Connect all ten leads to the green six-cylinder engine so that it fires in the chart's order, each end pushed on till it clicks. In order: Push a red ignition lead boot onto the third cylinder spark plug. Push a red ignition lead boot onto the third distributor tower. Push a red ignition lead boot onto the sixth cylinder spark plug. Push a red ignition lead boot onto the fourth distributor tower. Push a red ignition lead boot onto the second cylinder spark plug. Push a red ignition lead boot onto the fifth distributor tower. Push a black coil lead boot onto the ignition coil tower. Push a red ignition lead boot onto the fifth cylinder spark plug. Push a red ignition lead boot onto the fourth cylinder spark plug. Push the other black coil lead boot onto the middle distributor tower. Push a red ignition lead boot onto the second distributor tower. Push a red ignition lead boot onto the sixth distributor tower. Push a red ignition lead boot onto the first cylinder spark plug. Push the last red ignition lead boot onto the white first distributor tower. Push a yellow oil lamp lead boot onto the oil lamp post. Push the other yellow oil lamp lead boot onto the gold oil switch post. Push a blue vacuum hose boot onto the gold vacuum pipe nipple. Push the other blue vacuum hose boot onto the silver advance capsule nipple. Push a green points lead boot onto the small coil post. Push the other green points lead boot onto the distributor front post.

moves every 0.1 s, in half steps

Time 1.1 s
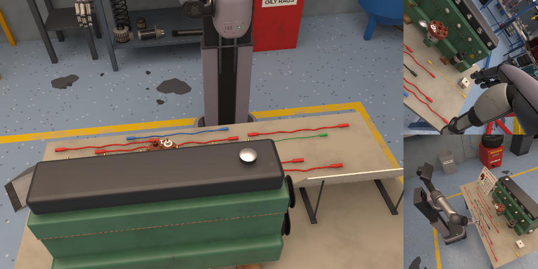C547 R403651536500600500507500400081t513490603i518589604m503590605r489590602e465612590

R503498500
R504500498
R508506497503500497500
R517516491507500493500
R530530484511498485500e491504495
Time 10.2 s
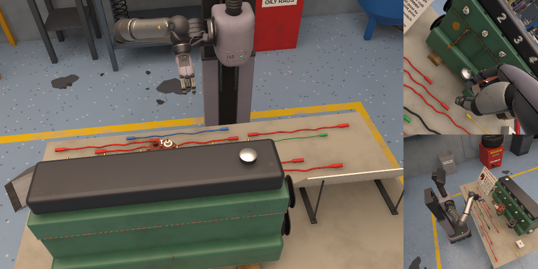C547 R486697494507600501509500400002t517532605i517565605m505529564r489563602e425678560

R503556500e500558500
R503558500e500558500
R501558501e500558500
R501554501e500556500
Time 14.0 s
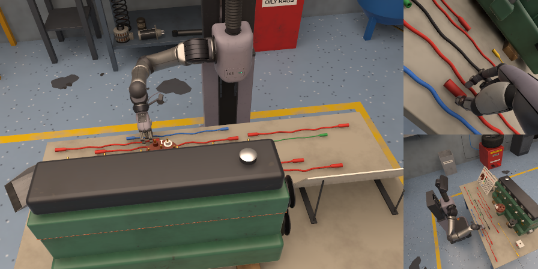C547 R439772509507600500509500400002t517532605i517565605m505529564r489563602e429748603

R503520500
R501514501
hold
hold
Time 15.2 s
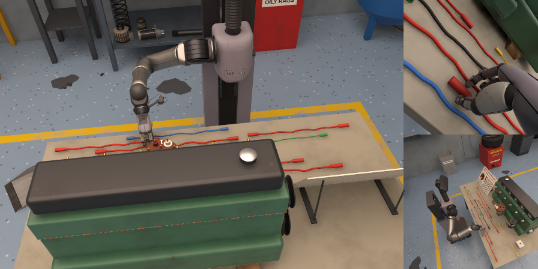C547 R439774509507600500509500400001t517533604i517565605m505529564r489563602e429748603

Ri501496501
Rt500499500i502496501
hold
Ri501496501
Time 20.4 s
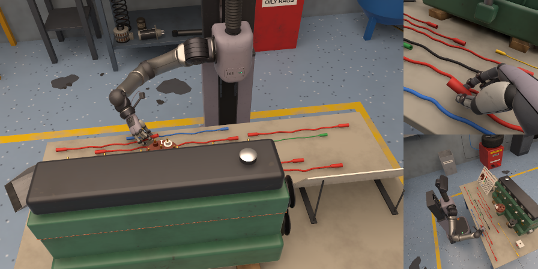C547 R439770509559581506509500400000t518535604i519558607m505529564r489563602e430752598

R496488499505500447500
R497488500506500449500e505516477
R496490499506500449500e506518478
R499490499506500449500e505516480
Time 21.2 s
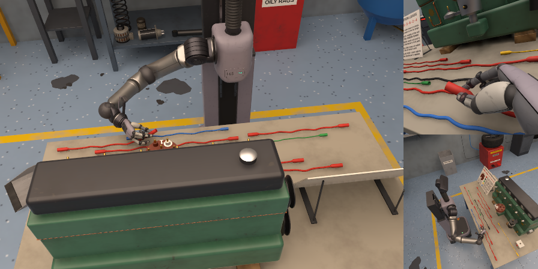C547 R439766509592539509509500400000t519537603i519556607m505529564r489563602e430755593

R501496499501500493500
R501498499
hold
hold
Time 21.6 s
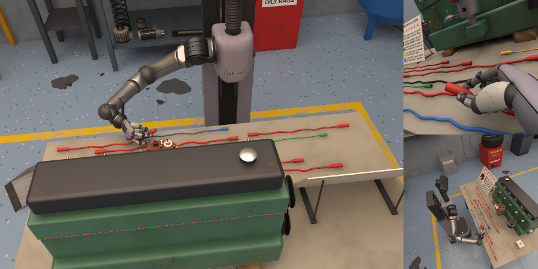C547 R438765509593536509509500400000t519537603i519556607m505529564r489563602e430755593

hold
Rt497495502r500496501
Rt495492502r499493499
Rt494490502r499492498
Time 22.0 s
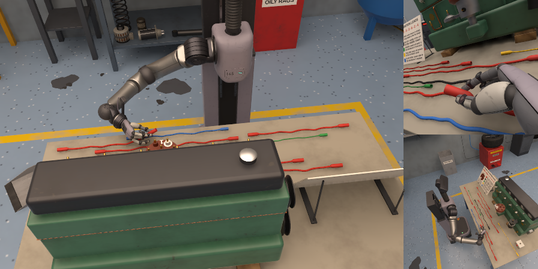C547 R438765509593536509509500400000t517532605i518553606m505529564r489560602e430755593

Rt497494501r500492498
Rt501501500r501492497
Rt502509498r501492497
Rt503514497i500498500r501493497
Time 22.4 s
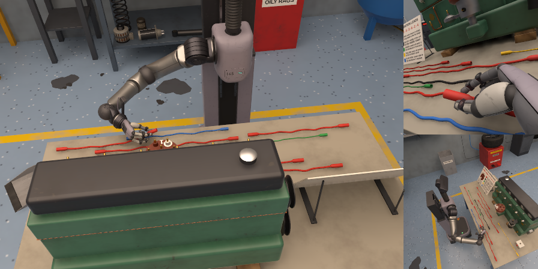C547 R439765509593536509509500400000t514528606i518550606m505529564r489550598e430755593

Rt503516495r501493497
Rt503517494r501493496
Rt503517493i499494498r501493496
Rt503517493r501493496
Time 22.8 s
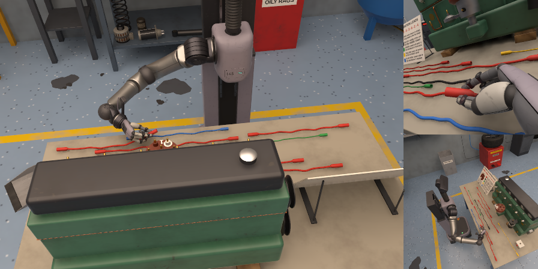C547 R438765509593536509509500400000t516535604i519557607m505529564r490542594e430755593

Rr501494496
hold
hold
Rt499497501r499495497
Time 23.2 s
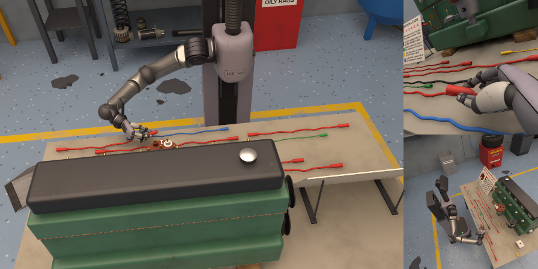C547 R439765509593536509509500400000t518537604i518559607m505529563r492538592e430755593

Rt498494501r499494495
Rt498493502
Rt499498500r499494495
Rt501503499r500494495
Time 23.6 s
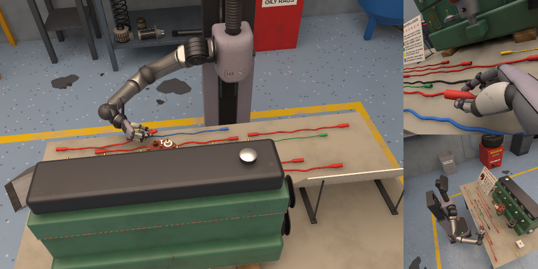C547 R439765509593536509509500400000t515528606i518552606m505528562r491535589e430755593

Rt502510497r500495495
Rt502514496r500495495
hold
hold
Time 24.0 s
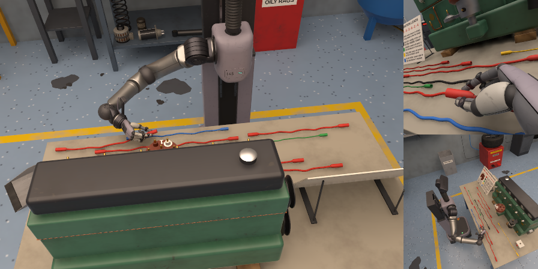C547 R438765509593535509509500400000t516531605i518554606m505528562r491532586e430755593

Rt502505499r501495495
Rt502507498
Rt503509497r501495494
Rt502512496r501495494
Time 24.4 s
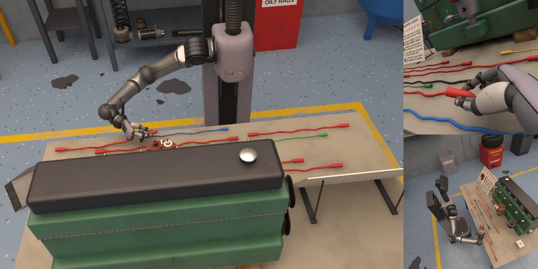C547 R438765509593536509509500400000t517531605i518554606m505528562r492530585e430755593

Rt502513496
Rt502514495
hold
hold
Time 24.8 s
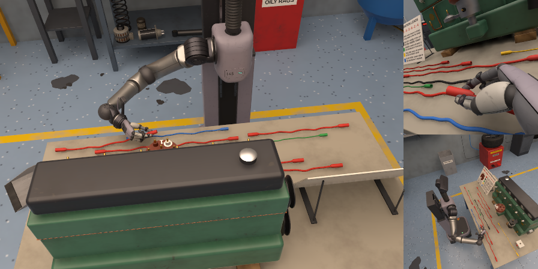C547 R438765509593535509509500400000t518533605i518556607m505528562r492530583e430755593

hold
hold
hold
hold
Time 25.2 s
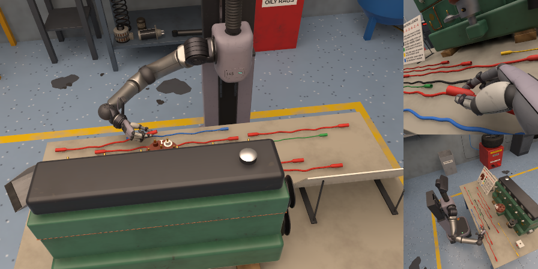C547 R438765509593535509509500400000t519534604i518556607m505528562r492530583e430755593

hold
R504466501500502503500
R507432501502504507500
R509396502505508513500e485468513
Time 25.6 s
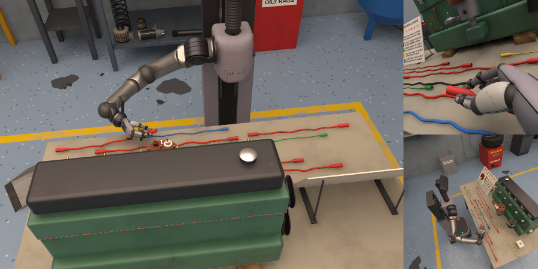C547 R439762509593536508509500400000t519534604i518556607m505528562r492529583e430754594

R511374502508510521500e482460511
R511358502511514526500e478452504
R514350502511516532500e473444494
R516346504513518533500e469436483
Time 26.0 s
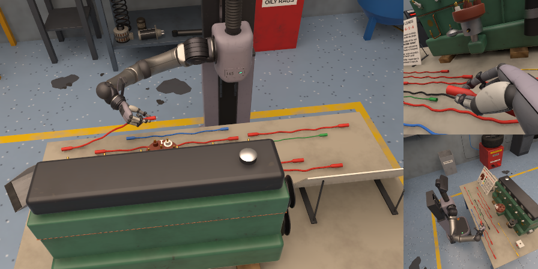C547 R440742509588547504502506400000t519534604i518556607m505528562r492529583e426747595

R518346501513520536500e469432469
R521356492513520536500e468422458
R525374479510522539500e472422447
R534400460507524539500
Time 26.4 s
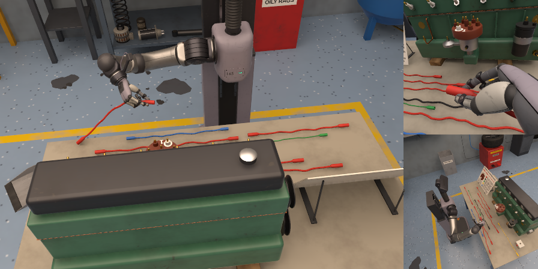C547 R442720508577564500489512401000t519534604i518556607m505528562r492529583e421736590

R540426442505526542500
R545446427502528542500
R549458420501528544500
R549464417498530544500
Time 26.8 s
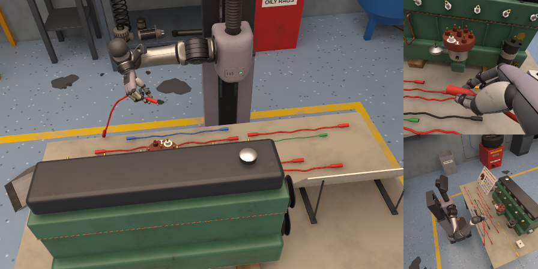C547 R447710498560579492473511404000t519534604i518556607m505528562r492529583e419724580

R550466416498530544500
R551468414495532544500
R551468414493532543500
R553466415491534543500
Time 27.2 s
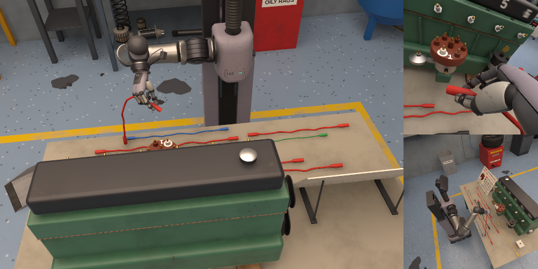C547 R453706484538591483456501410000t519534604i518556607m505528562r492529583e421711568

R551466417489534542500
R551468417488534540500
R550468416485534540500
R550470416483534539500
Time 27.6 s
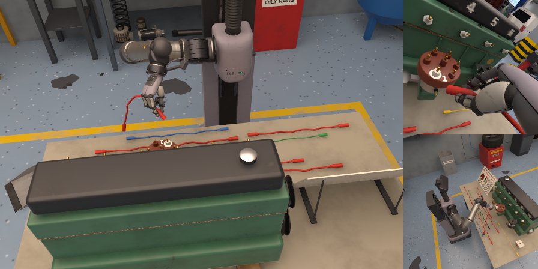C547 R460701471514595473442486420000t519534604i518557607m505528562r492529583e427699555

R551470417482534538500
R553470415479532538500e580444418
R553470415478532536500e588452418
R553470415476532538500
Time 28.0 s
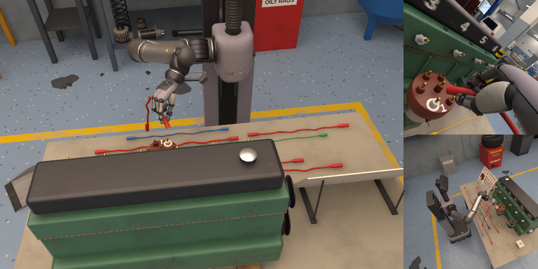C547 R466697457489592463433466434000t519534604i518557607m505528562r492529583e439689542

R551470417475532537500
R551472417473532535500
R547474421475530534500
R537480442480522525500
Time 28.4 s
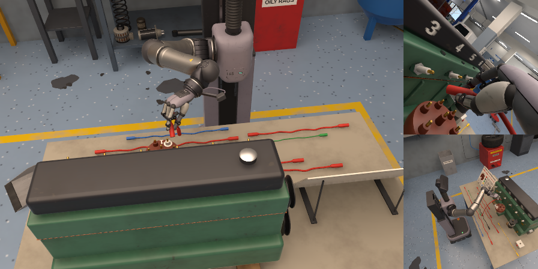C547 R473692444466583456432446451000t519535604i518557607m505528562r492529583e455684531

hold
hold
hold
hold
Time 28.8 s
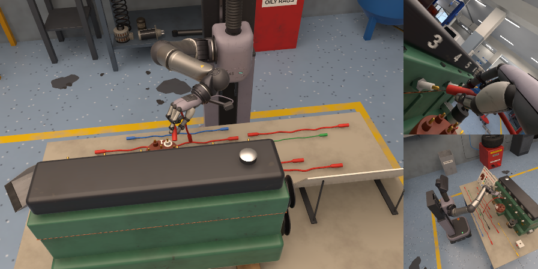C547 R475691439458578454433439458000t520535604i518557607m505528562r492529583e462683528

hold
hold
hold
hold
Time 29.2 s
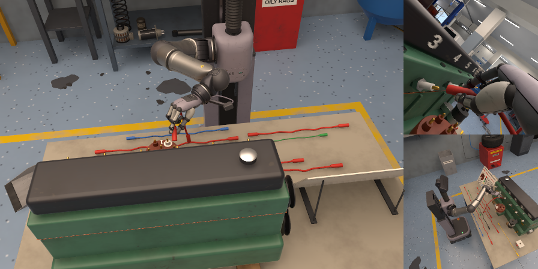C547 R475691439458578454433439458000t520535604i518557607m505528562r492529583e462683528

R502496504
hold
hold
hold
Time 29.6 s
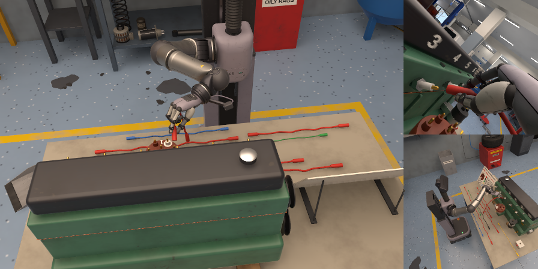C547 R475691439458578454433439458000t520535604i518557607m505528562r492529582e461683528

hold
hold
hold
R506502497503494497500
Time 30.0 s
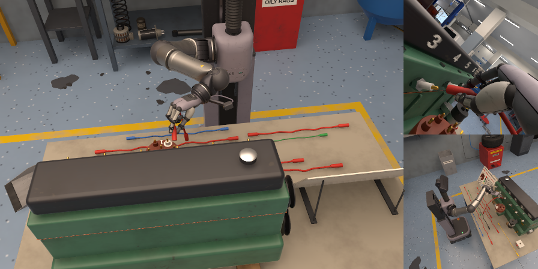C547 R475690439458578454433439458000t520535604i518557607m505528562r492528582e461683528

R508506494504490496500
R509510490504490496500
R508510488
R505510488503496497500
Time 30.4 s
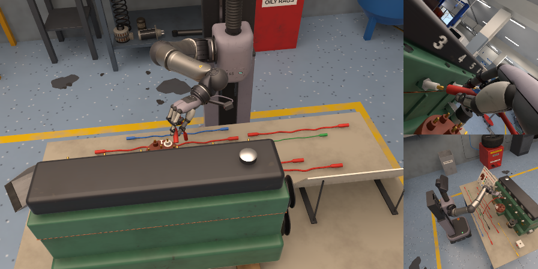C547 R476692438462580453434441454000t520535604i518557607m505528562r492528582e461683528

R505510488501498499500
R504508487
R504508487
R502508486
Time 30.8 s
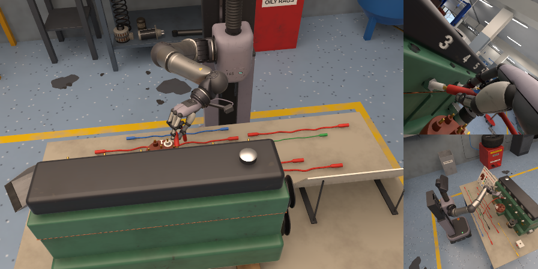C547 R476693436463580453433442453000t519535604i518557607m505528562r492528582e462684527

R504510484e508514488
R502512483500500500500
R502516480t497498501r500498496
R502516480t496497501
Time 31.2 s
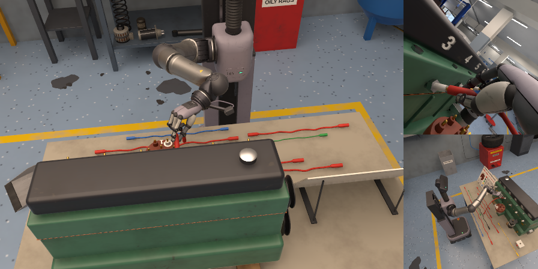C547 R477694435463580453433442453000t518534604i518557607m505528562r492528582e463686525

R502518477t495497500r500498496
R503522476t498500499r500498496
R504522474t501502498r500498496
R506522476t502506498r500499496
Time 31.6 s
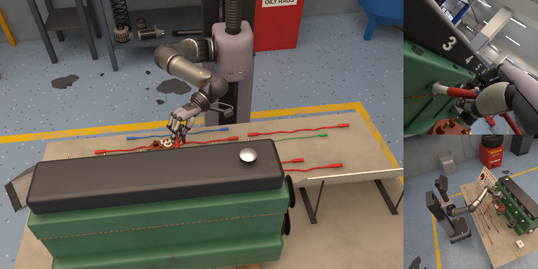C547 R476695433462580453433441454000t514531604i518554606m505528560r492527578e464686525

hold
hold
Rt504504500r500499497
Rt506506500
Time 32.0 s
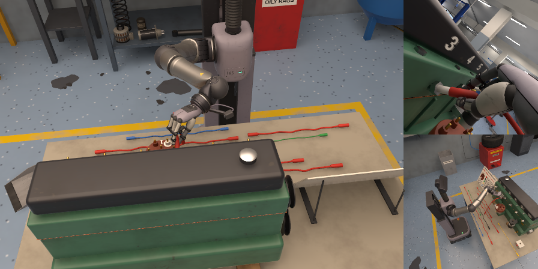C547 R476695432462580453433441454000t515532604i518554606m505528560r492527576e465687524

Rt505506500
Rt504510498
Rt504512496
Rt502508497
